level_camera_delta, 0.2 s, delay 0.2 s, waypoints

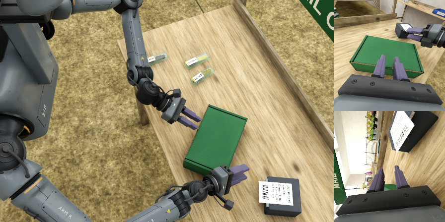R 243 1187 405, 85 32 42, -9 88 -47, 30. L 82 1162 589, 82 44 -37, -41 0 -91, 24. Base. Camera 1289, -2 88 48, 100 2 0

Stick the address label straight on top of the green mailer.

R505505475516528506501 L506498500503500506500 B500500500
